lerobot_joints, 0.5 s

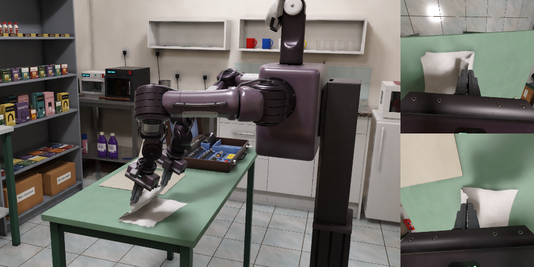R joints 90 26 -114 95 -60 -23 71, 536 -100 83, 36 -3 -93, -93 6 -36, 2. L joints 91 26 -115 92 -55 -19 60, 556 95 84, 36 -2 -93, 93 -7 36, 2. Torso joints 799. Base. Camera -143 1285 650, 35 -91 -23, -93 -36 2
{"right_j1.pos": 89.7, "right_j2.pos": 26.1, "right_j3.pos": -113.8, "right_j4.pos": 95.2, "right_j5.pos": -59.6, "right_j6.pos": -22.7, "right_j7.pos": 71.2, "right_grip.pos": 2, "left_j1.pos": 90.8, "left_j2.pos": 26.0, "left_j3.pos": -115.4, "left_j4.pos": 92.0, "left_j5.pos": -54.6, "left_j6.pos": -18.9, "left_j7.pos": 59.8, "left_grip.pos": 2, "t1.pos": 798.8, "forward.pos": 0.0, "left.pos": 0.0, "turn_left.pos": 0.0}

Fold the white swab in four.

{"right_j1.pos": 81.8, "right_j2.pos": 25.9, "right_j3.pos": -122.6, "right_j4.pos": 106.8, "right_j5.pos": -49.1, "right_j6.pos": -52.7, "right_j7.pos": 77.6, "right_grip.pos": 2, "left_j1.pos": 84.8, "left_j2.pos": 30.4, "left_j3.pos": -126.1, "left_j4.pos": 106.7, "left_j5.pos": -34.9, "left_j6.pos": -47.6, "left_j7.pos": 58.6, "left_grip.pos": 0, "t1.pos": 799.6, "forward.pos": 0.0, "left.pos": 0.2, "turn_left.pos": 0.0}
